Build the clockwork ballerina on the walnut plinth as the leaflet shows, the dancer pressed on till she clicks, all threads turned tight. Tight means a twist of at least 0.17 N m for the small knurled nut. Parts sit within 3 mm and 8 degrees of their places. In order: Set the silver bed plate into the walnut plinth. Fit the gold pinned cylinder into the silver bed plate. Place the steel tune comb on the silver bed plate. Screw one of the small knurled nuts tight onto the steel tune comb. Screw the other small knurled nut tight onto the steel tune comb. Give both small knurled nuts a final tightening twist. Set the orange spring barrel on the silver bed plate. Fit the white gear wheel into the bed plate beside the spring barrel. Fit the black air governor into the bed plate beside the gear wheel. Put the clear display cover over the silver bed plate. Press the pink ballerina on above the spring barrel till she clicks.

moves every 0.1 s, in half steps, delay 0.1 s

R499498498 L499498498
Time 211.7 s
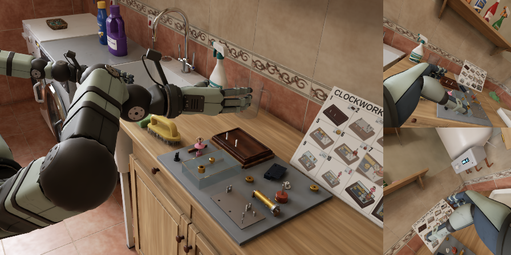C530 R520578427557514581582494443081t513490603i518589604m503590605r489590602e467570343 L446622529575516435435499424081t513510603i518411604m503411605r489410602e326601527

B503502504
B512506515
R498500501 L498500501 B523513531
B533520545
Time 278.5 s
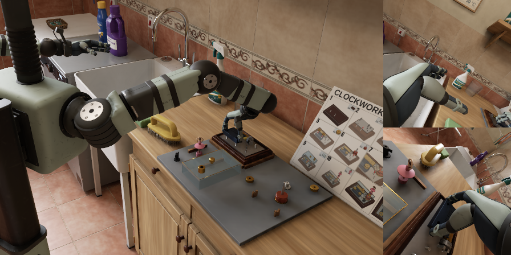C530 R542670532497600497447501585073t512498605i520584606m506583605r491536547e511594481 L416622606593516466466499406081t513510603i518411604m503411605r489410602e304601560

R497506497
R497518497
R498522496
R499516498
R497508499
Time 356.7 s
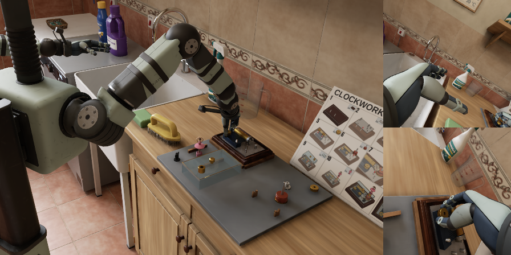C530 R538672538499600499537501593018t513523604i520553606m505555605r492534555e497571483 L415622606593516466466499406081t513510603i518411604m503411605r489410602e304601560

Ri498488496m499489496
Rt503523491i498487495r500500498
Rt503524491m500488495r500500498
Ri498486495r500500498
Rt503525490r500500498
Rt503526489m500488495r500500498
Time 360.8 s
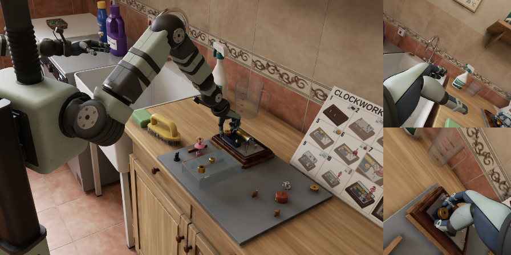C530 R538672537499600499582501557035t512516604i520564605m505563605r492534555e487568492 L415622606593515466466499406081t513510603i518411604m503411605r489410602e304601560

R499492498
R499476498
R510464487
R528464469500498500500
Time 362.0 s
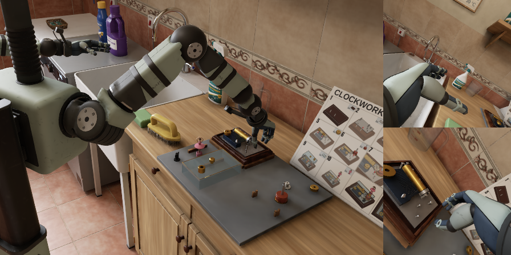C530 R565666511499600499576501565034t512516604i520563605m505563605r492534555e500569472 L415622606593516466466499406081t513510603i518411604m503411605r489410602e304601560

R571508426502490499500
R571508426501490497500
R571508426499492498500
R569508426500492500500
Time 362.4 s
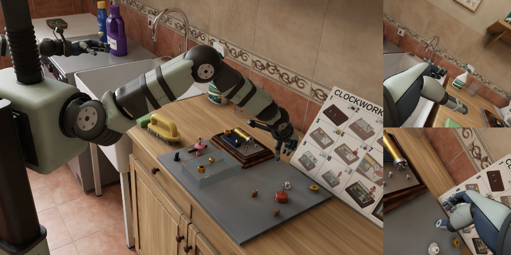C530 R581668496499600500571501570034t512516604i520563605m505563605r492534555e509578461 L416622606593516466466499406081t513510603i518411604m503411605r489410602e304601560

R568508429500492500500
R563508433500494500500
R556510442502496499500
R546512453501496497500
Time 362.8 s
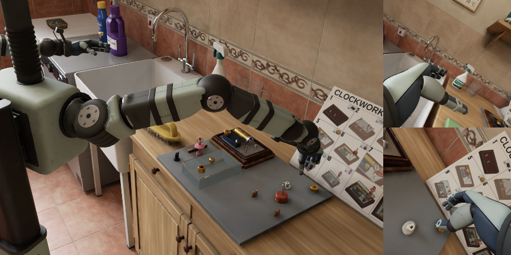C530 R595671482498600500568502574034t512516604i520563605m505563605r492534555e516593452 L416622606593516466466499406081t513510603i518411604m503411605r489410602e304601560

R532514463
R515518479
R503516492500500500500
R499506498
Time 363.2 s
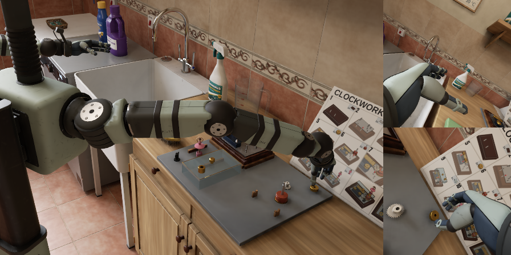C530 R601675475499600500566501575034t512516604i520563605m505563605r492534555e519607448 L416622606593516466466499406081t513510603i518411604m503411605r489410602e304601560

R497500499
hold
hold
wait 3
R494496500
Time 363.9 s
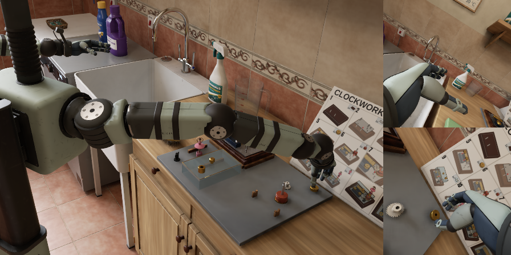C530 R602675475499600500566501575034t512516604i520563605m505563605r492534555e519609448 L416622606593516466466499406081t513510603i518411604m503411605r489410602e304601560

hold
hold
hold
R496516500
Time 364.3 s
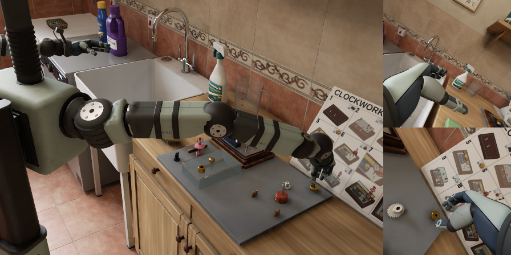C530 R601675476499600500566501575034t512516604i520563605m505563605r492534555e519608448 L416622606593516466466499406081t513510603i518411604m503411605r489410602e304601560

R494534502500498500500
R496536502
R498526501
R497512499
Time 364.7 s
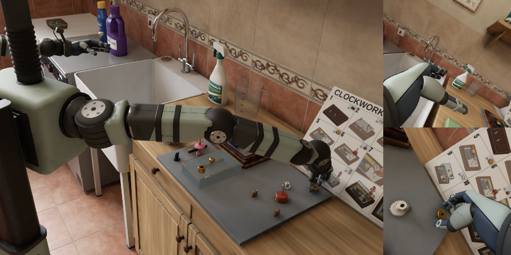C530 R601682476499600500566501576034t512516604i520563605m505563605r492534555e519613448 L416622606593516466466499406081t513510603i518411604m503411605r489410602e304601560

hold
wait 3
Rt500502500i500499500m500498500
Rt500505500i500496500m500495500
Rm500495500
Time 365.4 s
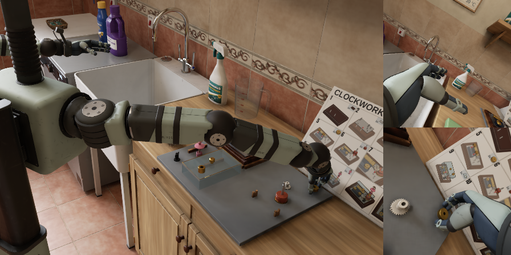C530 R601683476499600500566501575034t512516604i520563605m505562605r492534555e520614448 L416622606593516466466499406081t513510603i518411604m503411605r489410602e304601560

Rt500505500i500496500m500494500
Rt500504500i500496500m500494500
Rt500504500i500496500m500494500
Rt500499500i500496501m500499500
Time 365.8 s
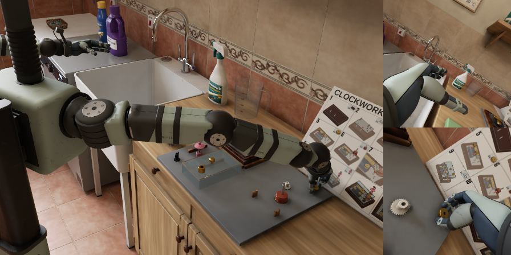C530 R601683476499600500566501575023t512521605i520558605m505556606r492534555e520614448 L416622606593516466466499406081t513510603i518411604m503411605r489410602e304601560

Ri500496500m500500499
Ri500495500
Rt500501500i500494500
Rt501504500i500499500m500499500
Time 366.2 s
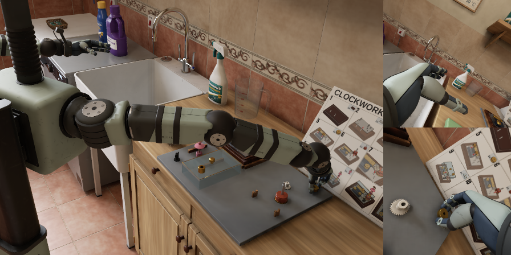C530 R601683476499600500566501575022t512520605i520554605m505555605r492534555e520614448 L416622606593516466466499406081t513510603i518411604m503411605r489410602e304601560

Rt501509498i499498499m500497499r500500499
Rm500496499r500500498
Rt501508498i499497499
Rt500508498i499496498m500495498r500500498
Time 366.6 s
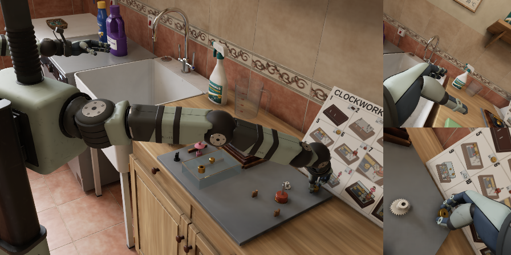C530 R601683476499600500566501575019t513522604i520553606m506555605r492534554e520614448 L416622606593516466466499406081t513510603i518411604m503411605r489410602e304601560

Rt500509498i499495498r500500498
Rr500500498
Rr500500498
R496494500r500500498
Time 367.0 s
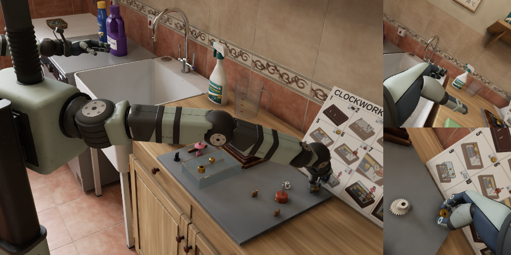C530 R601683476499600500566501575018t512522604i520552605m506555605r492534552e520614448 L416622606593516466466499406081t513510603i518411604m503411605r489410602e304601560

R496482500
R493468503502496499500r500500498
R477456518502486499500
R460452534500474500500
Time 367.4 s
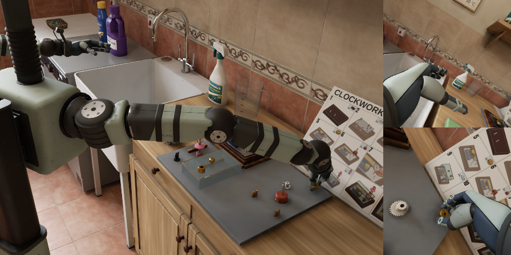C530 R601680476499600500565501576018t512522604i520552605m506555605r492534550e519612448 L416622606593516466466499406081t513510603i518411604m503411605r489410602e304601560

R444456549500464500500r500501499
R432468556500458500500
R431478558500454500500t501510497m499495498
R434482555498454501500t501512497m499494498r500501499
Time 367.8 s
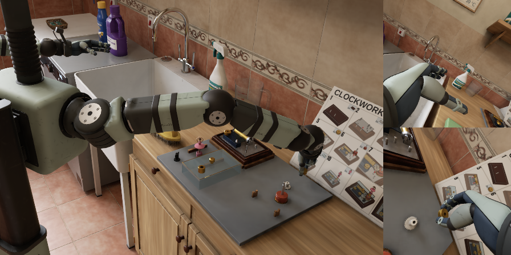C530 R590672486499600500545500590018t512522604i520552605m506555605r492534548e518599450 L416622606593516467466499406081t513510603i518411604m503411605r489410602e304601560

R438486553498452501500t501513497i499495499m499493498
R439486551500454500500t501513496i499494498
R440486550500454500500t501509498i500496499m500495498r499501499
R440484550500452500500
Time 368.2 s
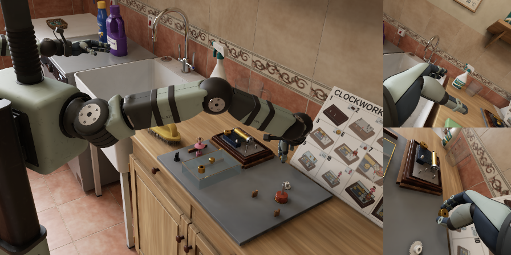C530 R577669497499600499512501599018t512523604i520552605m505555605r492535547e517595455 L416622606593516466466499406081t513510603i518411604m503411605r489410602e304601560

R439488551501454502500
R438486553501454502500t500509498
R438486553500454500500
R436484554500454500500
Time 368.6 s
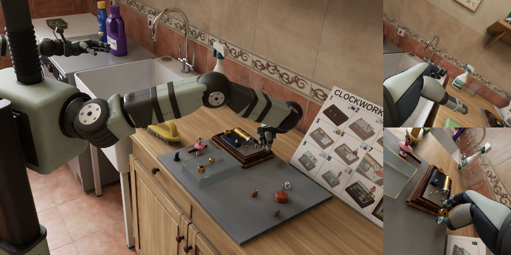C530 R565666509499600499477501597018t513523604i520552605m505555605r491536547e516594461 L416622606593516466466499406081t513510603i518411604m503411605r489410602e304601560

R434486555500458500500
R434488555500460500500
R442494549500468500500
R453500539500478500500
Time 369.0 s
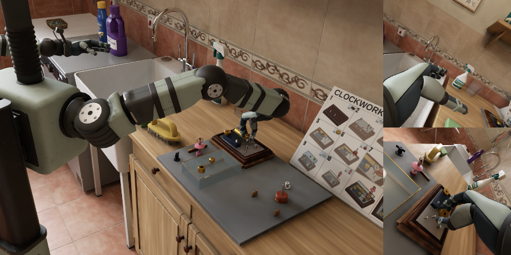C530 R551663521500600499447501585018t512523604i520552605m505555605r491536547e514593469 L416622606593516466466499406081t513510603i518411604m503411605r489410602e304601560

R470510523501486502500
R486518508
R496514500
hold
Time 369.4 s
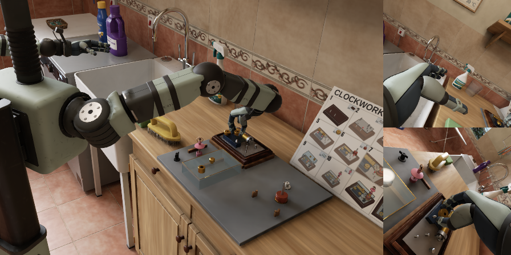C530 R545665527499600499438500578018t512523604i520552605m505555605r491536547e513594474 L415622606593515466466499406081t513510603i518411604m503411605r489410602e304601560

hold
hold
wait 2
R498500496
R500500496
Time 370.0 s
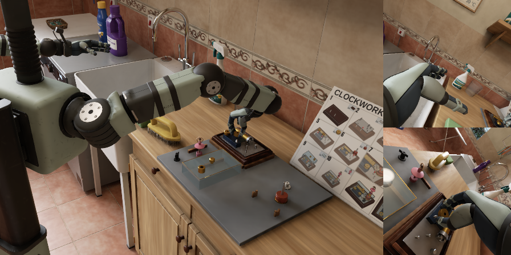C530 R545666527499600499438500578018t512523604i520552605m505555605r491536547e513594474 L416622606593516466466499406081t513510603i518411604m503411605r489410602e304601560

hold
hold
hold
R496508495500498496500
R496516491500496494500
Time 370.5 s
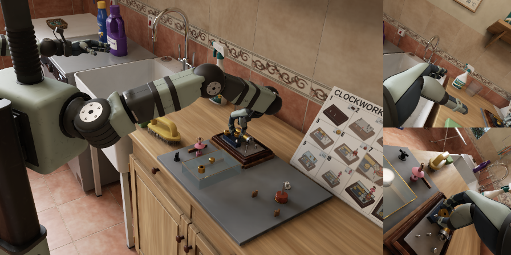C530 R545666526499600499438500579018t512523604i520552605m505555605r491536547e513594474 L416622606593516466466499406081t513510603i518411604m503411605r489410602e304601560

R495518493500498496500
R497518497
hold
R498508496t500511497m500495498
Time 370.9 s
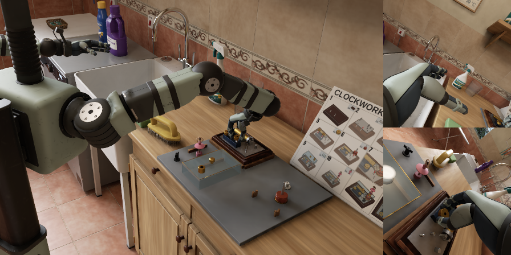C530 R545670526502600499437502578018t512523604i520552605m505554604r491536547e513594476 L415622606593516466466499406081t513510603i518411604m503411605r489410602e304601560

Rt500509497m500494498
Rt500510497i499497499m500493498
Rt501511497i499496499
Rt500509498
Rt501511497m500492497
Rt501512497i499495499m500491497
R499500498500506500500
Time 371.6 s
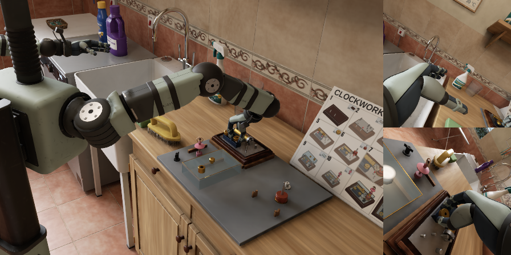C530 R545671526502600499437502578017t512524604i520551605m505555605r491536547e513594476 L415622606593516466466499406081t513510603i518411604m503411605r489410602e304601560

R500500500501542502500
R503498501500582506500
R504498500502602504500
R504498498500606500500t500510497i499496498m500493497
